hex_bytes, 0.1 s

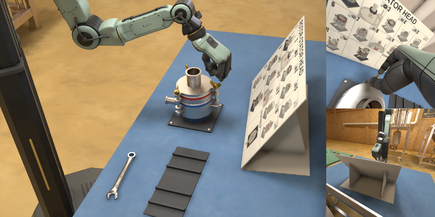R 97 914 1324, -9 100 3, 87 9 -48, 7, tips 32 39 147, 21 78 150, 8 53 90, -13 48 80. Base. Camera 1110, -6 62 78, 100 9 0

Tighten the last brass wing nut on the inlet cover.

7F98037FE800800800E5A7E67F5800800800800800800800800800800800800800
